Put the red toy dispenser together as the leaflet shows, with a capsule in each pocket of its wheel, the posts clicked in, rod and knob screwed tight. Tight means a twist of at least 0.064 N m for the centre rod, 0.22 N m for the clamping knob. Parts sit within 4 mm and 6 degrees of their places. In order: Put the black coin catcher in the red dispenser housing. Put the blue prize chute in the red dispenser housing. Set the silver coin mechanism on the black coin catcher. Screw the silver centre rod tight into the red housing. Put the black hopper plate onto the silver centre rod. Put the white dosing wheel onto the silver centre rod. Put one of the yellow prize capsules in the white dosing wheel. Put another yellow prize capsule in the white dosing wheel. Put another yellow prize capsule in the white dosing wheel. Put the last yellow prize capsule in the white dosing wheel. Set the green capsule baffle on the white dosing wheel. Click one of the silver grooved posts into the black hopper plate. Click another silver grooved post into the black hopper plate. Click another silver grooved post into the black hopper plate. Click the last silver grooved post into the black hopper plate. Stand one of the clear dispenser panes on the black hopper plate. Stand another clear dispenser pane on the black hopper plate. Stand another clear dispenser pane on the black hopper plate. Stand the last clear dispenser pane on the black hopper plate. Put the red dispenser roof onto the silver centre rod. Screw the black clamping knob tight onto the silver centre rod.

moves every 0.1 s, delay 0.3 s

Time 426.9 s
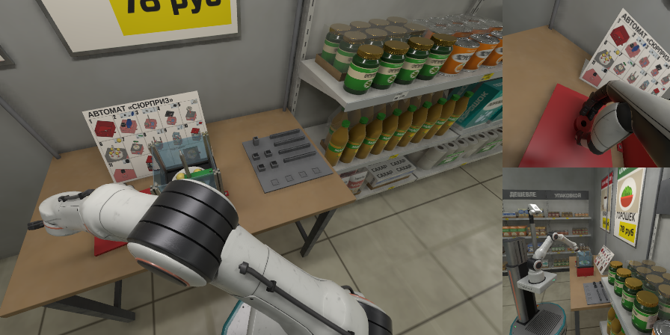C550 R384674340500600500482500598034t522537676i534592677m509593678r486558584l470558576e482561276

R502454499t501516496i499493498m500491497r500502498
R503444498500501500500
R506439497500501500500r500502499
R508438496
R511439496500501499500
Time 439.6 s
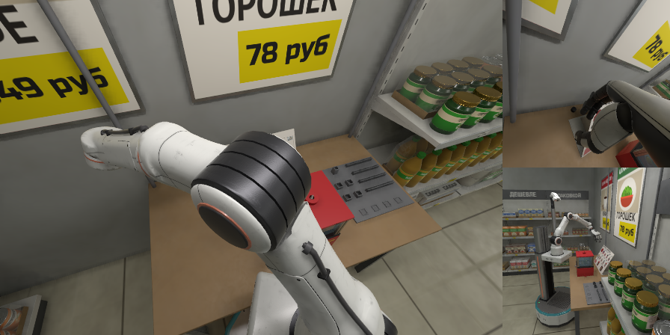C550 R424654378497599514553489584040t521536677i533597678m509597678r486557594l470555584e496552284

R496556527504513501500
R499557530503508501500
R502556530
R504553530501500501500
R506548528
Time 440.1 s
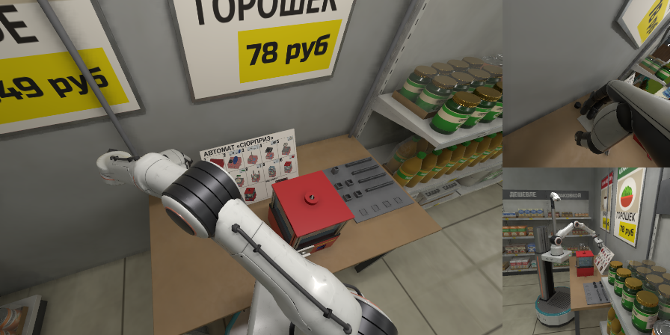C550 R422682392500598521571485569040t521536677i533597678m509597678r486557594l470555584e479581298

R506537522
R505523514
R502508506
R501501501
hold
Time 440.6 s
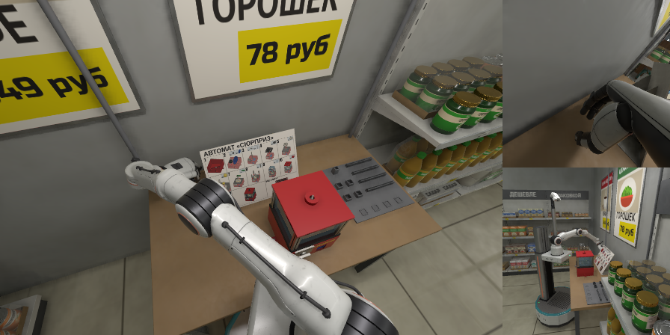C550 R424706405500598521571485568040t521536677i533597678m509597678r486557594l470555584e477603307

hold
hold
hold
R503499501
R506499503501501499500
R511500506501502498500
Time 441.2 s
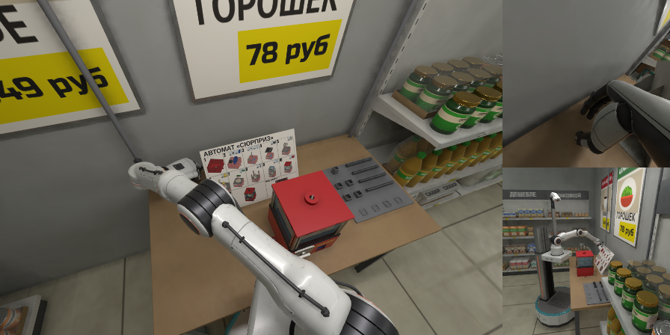C550 R424707405499598522571485569040t521536677i533597678m509597678r486557594l470555584e477603307

R515501509501502498500
R518501512502502498500
R518501511502503498500
R517501510502503498500
R517501510502502498500
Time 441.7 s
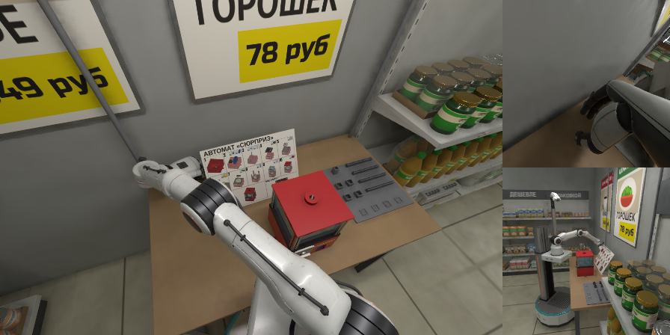C550 R430708410503597523573482566040t521536677i533597678m509597678r486557594l470555584e478604309

R513501507502502498500
R508500504
hold
hold
hold
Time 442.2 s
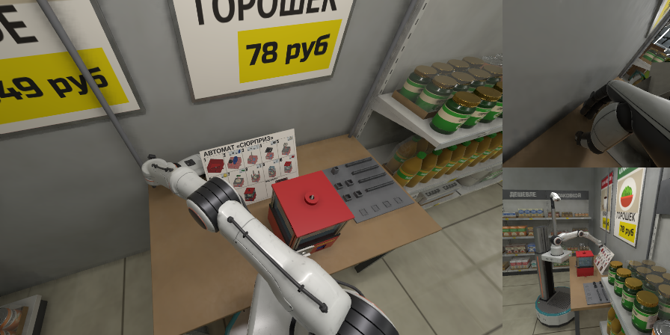C550 R437709415507596526575478563040t521536677i533597678m509597678r486557594l470555584e480607312

R501499499
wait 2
R502498500
R504498501
R505498502501501499500
R505499502
R505499501
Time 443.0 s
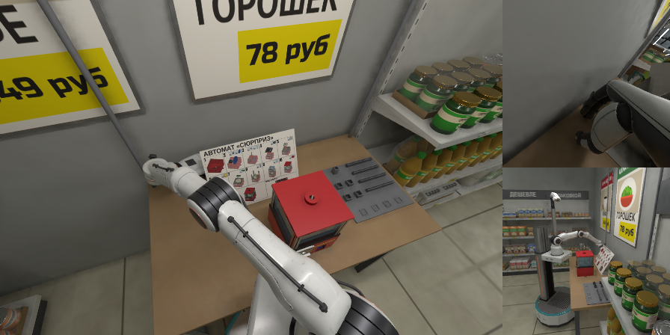C550 R438709416507596526575477563040t521536677i533597678m509597678r486557594l470555584e480607312

R505498502501501500500
R505498502
R505499502501500499500
R505498502501500499500
R505498502500501499500
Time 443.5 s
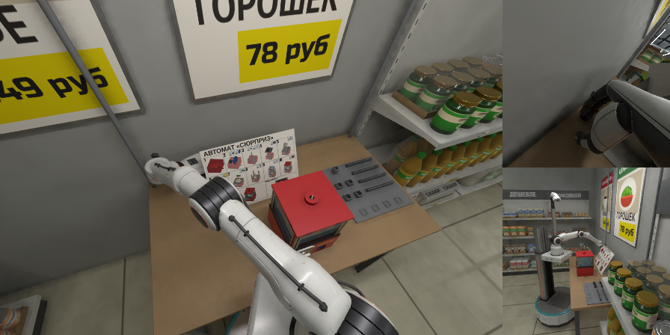C550 R441709417508596527575476561040t521536677i533597678m509597678r486557594l470555584e481608313

R505498502
R505499502501501500500
R505498502
R506498502501501499500
R506498502
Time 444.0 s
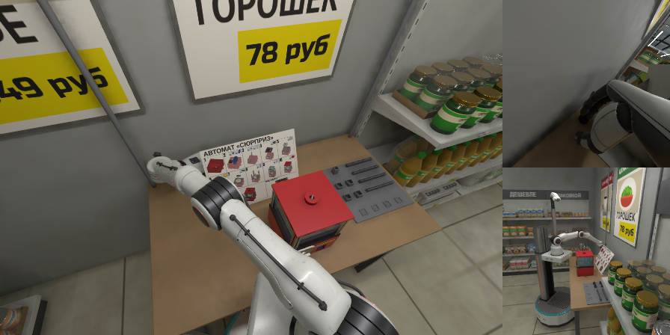C550 R443708419510595528576474560040t521536677i533597678m509597678r486557594l470555584e481608314

R505499502
R505498502501500499500
R505498502501501499500
R505498502
R505498502
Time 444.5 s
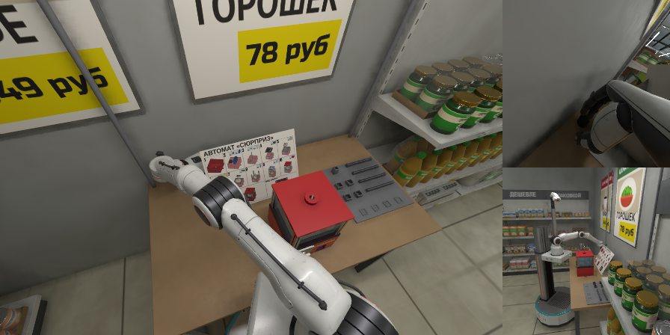C550 R446708421512595529576473559040t521536677i533597678m509597678r486557594l470555584e482609314

R505498502501501499500
R505499501
R505499501
R504498501
hold
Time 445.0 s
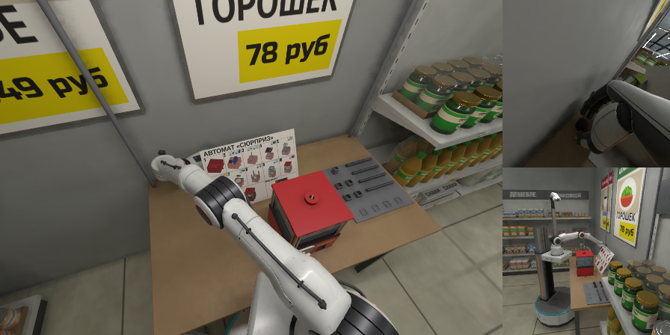C550 R448708423513595530577471557040t521536677i533597678m509597678r486557594l470555584e483610315

R501499499
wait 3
R501499499
R502499499
R503500500499500502500
R503502500498500503500
R504503500498500503500
R504503500498499503500
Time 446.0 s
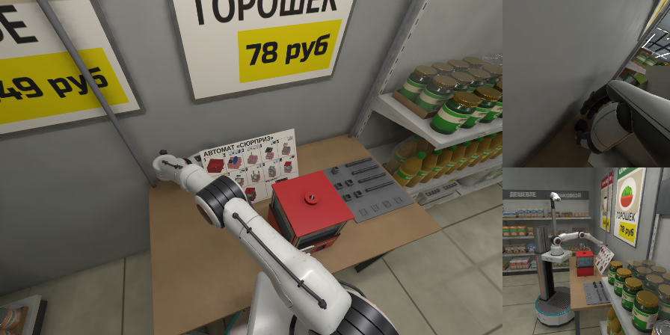C550 R449708423513595529577471558040t521536677i533597678m509597678r486557594l470555584e483609316

R504502500498499504500
R504502500498500504500
R504503500497500503500
R504503500497499503500
R504502499498499503500
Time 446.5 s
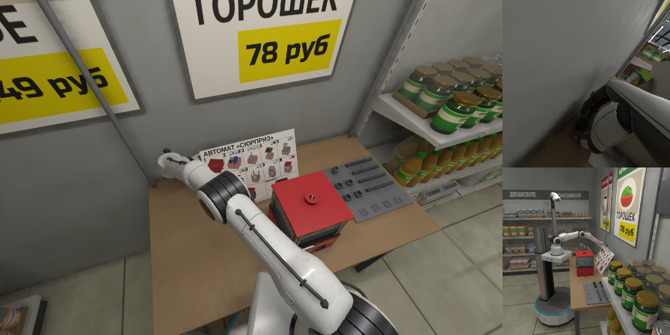C550 R451711424507596526578479559040t521536677i533597678m509597678r486557594l470555584e485606317

R503500499
R501501499500500501500
hold
R501499499
hold
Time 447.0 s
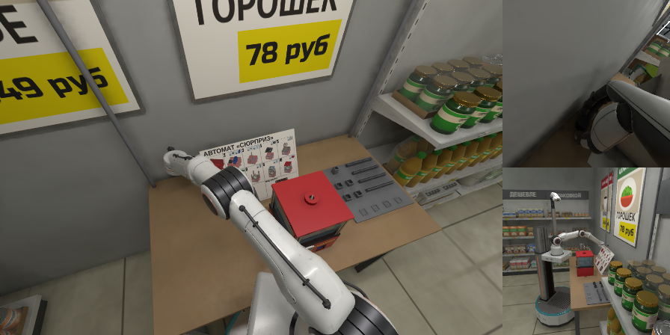C550 R451712424503597522578484561040t521536677i533597678m509597678r486557594l470555584e487604318

Rt501499500
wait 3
Ri500499500m500499500
Rt500504500i500495500m500495500
hold
Rt500504500i500495500m500495500
Rt500504500i500495500m500495500
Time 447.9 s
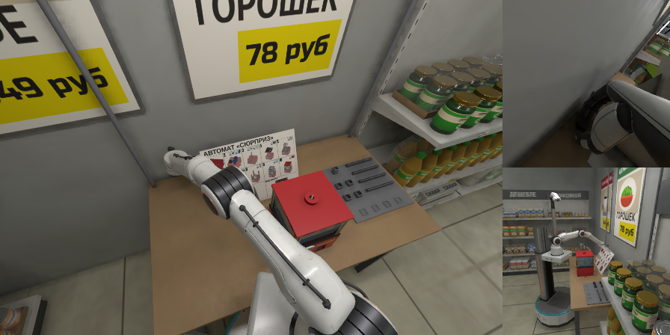C550 R451712424502598522578484560037t521537676i533595678m509595678r486557594l470555584e487604318

Ri500495500m500495500
Rt499500500i500499500m500499500
Rt500505499i500498499m500498499r500500499l500500499
Rt501510497i499496498m500496498r500500496l501500496
Rt501513496i499494498m500495497l501501496
Rt501512497r500500496l501501496
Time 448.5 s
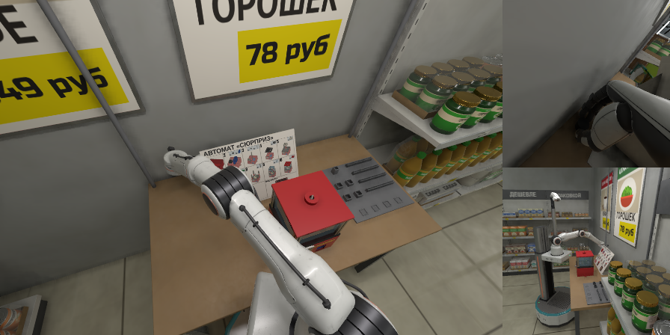C550 R451712424502597522578484560028t521540677i534590678m509590678r486557594l470555584e487604318

Ri499493499m500494498r500500496l501501496
Rr500501496
Ri499493498r500501496l500501497
Rr500501496l500501497
hold
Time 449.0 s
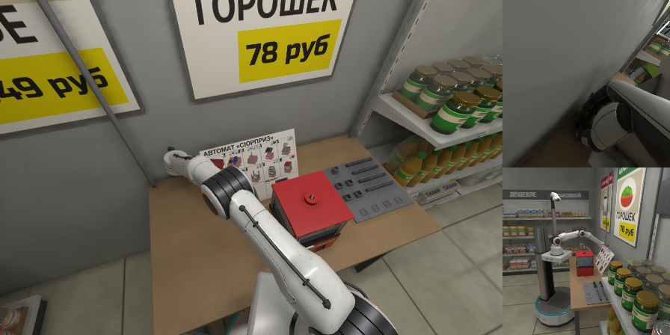C550 R451712424502597522578484560026t522542676i533589678m509589678r486557587l470557578e487604318

R499497498501500499500r499501496l500501497
R498495498502500497500
R495492497503501495500
R494490496505501494500r500502499l500501499
R490490493505500494500
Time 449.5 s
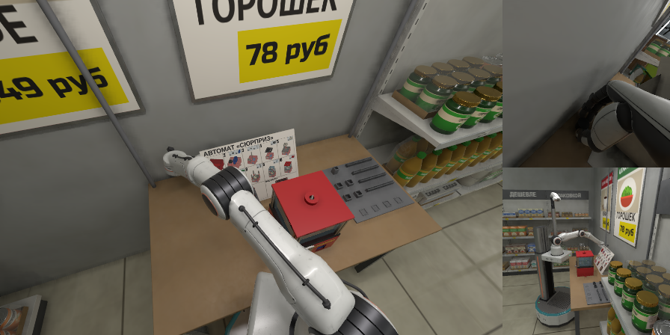C550 R451712424504597523578482560026t522542676i533589678m509589678r486559581l469559573e486605318

R487492490503500496500
R485496488500499499500
R482499487499497501500
R481499485498497502500
R479497483498497503500
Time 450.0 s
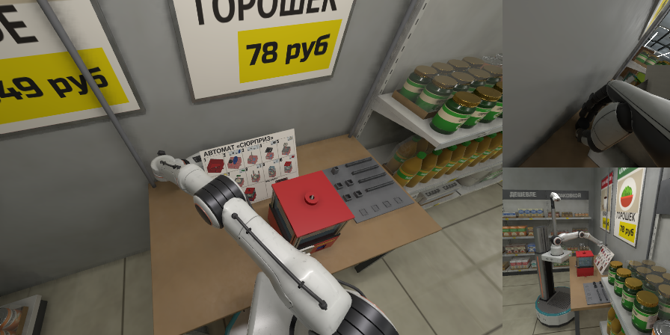C550 R445708420512595529576473559026t522542676i533589678m509589678r486560580l469560572e482609314

R475493481497496504500
R473489478496495504500
R474481476497495504500
R477472477497496504500
R485460476
